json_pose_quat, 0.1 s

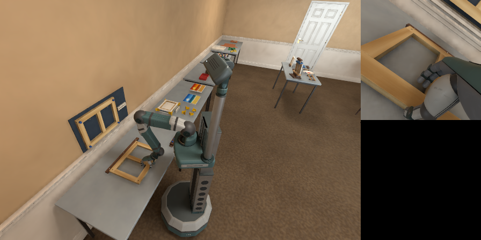R 390 -55 35, 8 15 -99, 90 -44 0, 55, tips 16 12 124, 21 82 125, 4 82 125. Base. Camera 206 870 1268, -8 -79 -61, -100 7 4
{"arm": {"position": [0.390, -0.055, 0.035], "rotation": [0.044, -0.846, -0.527, -0.073], "gripper": 0.055, "thumb": [0.016, 0.012, 0.124], "index": [0.021, 0.082, 0.125], "middle": [0.004, 0.082, 0.125]}, "base": [0.000, 0.000, 0.000]}

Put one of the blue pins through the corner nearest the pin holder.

{"arm": {"position": [0.376, -0.074, 0.070], "rotation": [0.039, -0.861, -0.502, -0.070], "gripper": 0.054, "index": [0.021, 0.081, 0.125]}}
